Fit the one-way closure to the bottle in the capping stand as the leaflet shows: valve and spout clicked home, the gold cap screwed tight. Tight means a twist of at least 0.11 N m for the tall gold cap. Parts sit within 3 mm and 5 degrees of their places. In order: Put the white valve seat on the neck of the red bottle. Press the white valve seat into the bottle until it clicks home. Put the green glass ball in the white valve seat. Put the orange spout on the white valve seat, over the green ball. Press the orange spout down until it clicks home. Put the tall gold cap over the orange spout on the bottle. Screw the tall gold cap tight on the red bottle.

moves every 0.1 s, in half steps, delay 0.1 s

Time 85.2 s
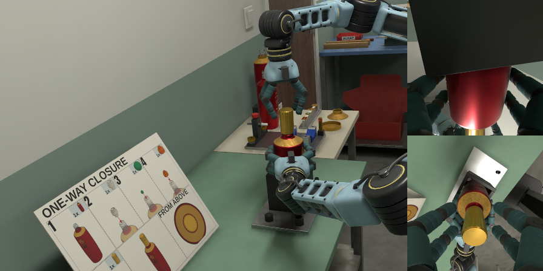C521 R541601539501600500600499510048t519468631i519532631m481532631r481468631e605552582 L541630533510500599401499510074t518547631i519456631m481457631r481545631e569602415

R487498489500374502500
R489498487500374502500
R493498485500376502500
R496498482500376500500
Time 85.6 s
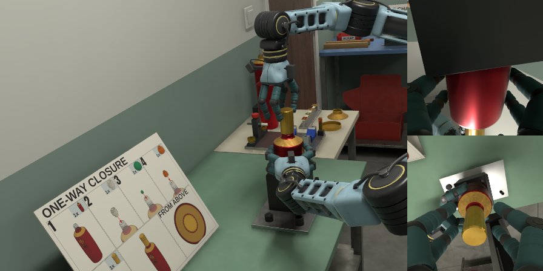C521 R538601537500600500558500581048t519468631i519532631m481532631r481468631e603554578 L541630533510500599401499510074t518547631i519456631m481457631r481545631e569602415

R500498480500376500500
R502498480500376500500
R506500481500378502500
R508498483500388502500
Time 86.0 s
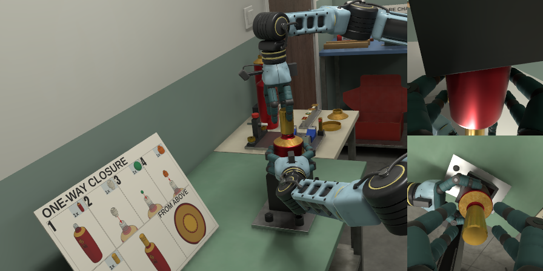C521 R537601534501600500496500600048t519468631i519532631m481532631r481468631e601556575 L541630533510500599401499510074t518547631i519456631m481457631r481545631e569602415

R511498485500404500500
R509498491500438500500
hold
hold
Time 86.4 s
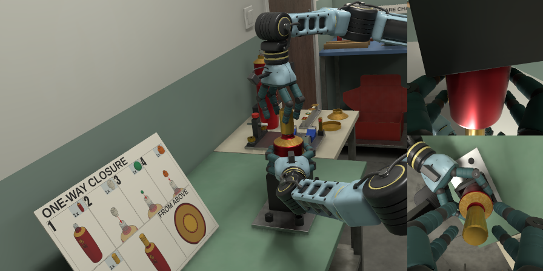C521 R538601532500600501439500579048t519468631i519532631m481532631r481468631e601557574 L541630533510500599401499510074t518547631i519456631m481456631r481545631e569602415

Lt500469497i499539492m499540490r499458491
hold
hold
hold
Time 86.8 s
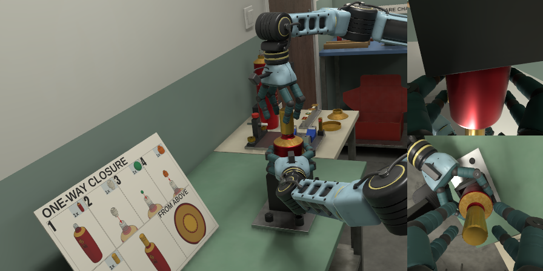C521 R538601532500600500438500578048t519468631i519532631m481532631r481468631e601557574 L541630533510500599401499510074t518547631i519456631m481456631r481545631e569602415

R506498499
R508498497
hold
hold
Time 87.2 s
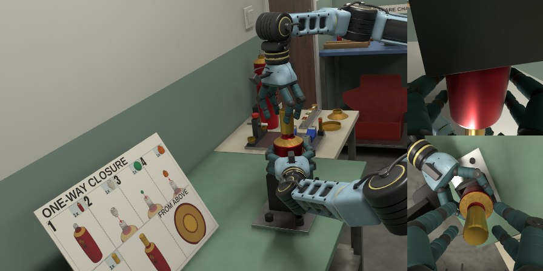C521 R538601531500600500438500578048t519468631i519532631m481532631r481468631e601557575 L541630533510500599401499510074t518547631i519456631m481456631r481545631e569602415

hold
Rm500492500r500508500
Rm500494502r500506502
Rm500494502r500506502
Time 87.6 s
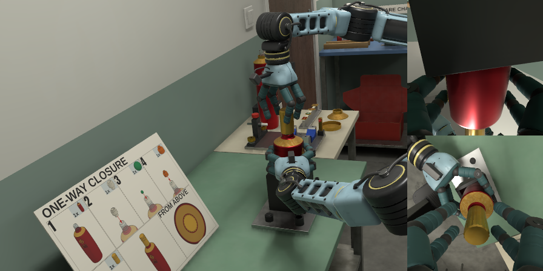C521 R538601531500600500438500578048t519468631i519532631m481529631r481471631e601557575 L541630533510500599401499510074t518547631i519456631m481456631r481545631e569602415

Rm500493501r500507501
Rm500491500r500509500
Rm500491500r500510500
R504498500m500490500r500510499
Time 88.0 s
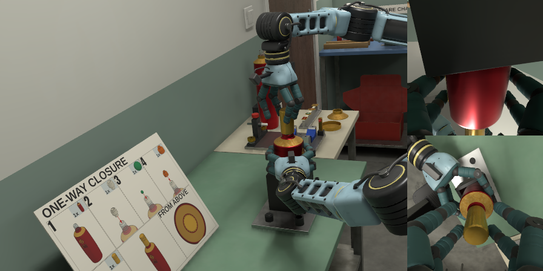C521 R538601531500600500438500578048t519468631i519532631m481524633r481477633e601557575 L541630533510500599401499510074t518547631i519456631m481456631r481545631e569602415

Rm500490499r500511498
hold
Rm500490498
hold
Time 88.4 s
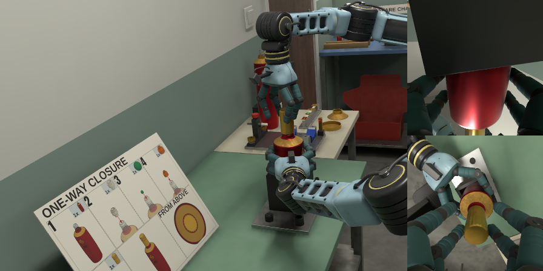C521 R538601531500600501438500578048t519468631i519532631m481524634r481479634e601557574 L541630533510500599401499510074t518547631i519456631m481456631r481545631e569602415

hold
R502500504498528500500 Li499539492m499540490r499458491
R499500510498560500500 Li499539492m499540490r499458491
R497500514500592500500 Li499539492m499540490r499458491
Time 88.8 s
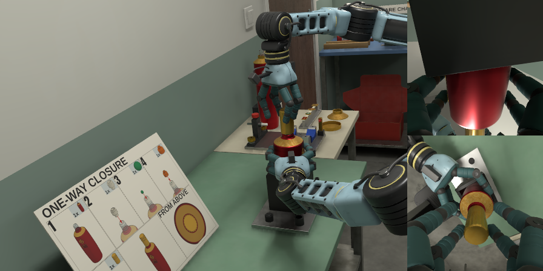C521 R538601532500600500445500583048t519468631i519532631m481524634r481479634e601557574 L541630533510500599401499510074t518547631i519456631m481456631r481545631e569602415

R500500518500610500500 Li499539492m499540490r499458491
R502500520500620500500e505490506 Li499539492m499540490r499458491
R506500522500624502500 Li499539492m499540490r499458491
R510498519500624502500 Li499539492m499540490r499458491
